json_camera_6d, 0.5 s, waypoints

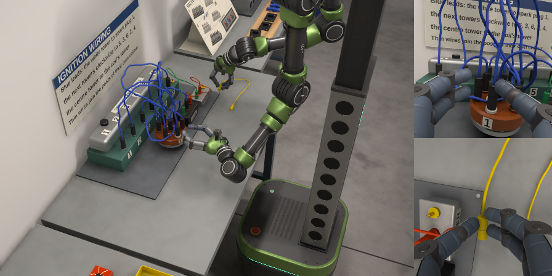R 59 -228 2228, -12 62 78, 98 19 0, 6, tips 0 -13 145, 12 10 146, -12 10 147. L -68 -25 1909, -87 -43 24, 47 -60 64, 28, tips 0 23 146, 12 -22 147, -12 -22 147. Base. Camera 1420, 0 -73 -68
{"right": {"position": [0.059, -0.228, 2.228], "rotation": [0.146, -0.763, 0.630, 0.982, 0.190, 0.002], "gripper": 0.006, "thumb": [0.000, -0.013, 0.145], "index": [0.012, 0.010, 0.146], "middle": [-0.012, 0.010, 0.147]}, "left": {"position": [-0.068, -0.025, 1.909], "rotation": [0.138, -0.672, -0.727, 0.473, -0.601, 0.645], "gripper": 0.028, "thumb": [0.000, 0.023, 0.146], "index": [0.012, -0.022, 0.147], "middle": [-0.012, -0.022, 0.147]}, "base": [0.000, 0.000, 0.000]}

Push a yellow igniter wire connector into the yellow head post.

{"right": {"position": [0.035, -0.285, 2.210], "rotation": [-0.116, -0.942, 0.316, 0.854, 0.068, 0.516], "gripper": 0.000, "thumb": [0.000, -0.008, 0.143], "index": [0.012, 0.007, 0.144], "middle": [-0.012, 0.005, 0.145]}, "left": {"position": [-0.068, -0.025, 1.909], "rotation": [0.137, -0.672, -0.728, 0.473, -0.601, 0.645], "gripper": 0.027, "thumb": [0.000, 0.023, 0.146], "index": [0.012, -0.021, 0.146], "middle": [-0.012, -0.022, 0.147]}, "base": [0.000, 0.000, 0.000]}
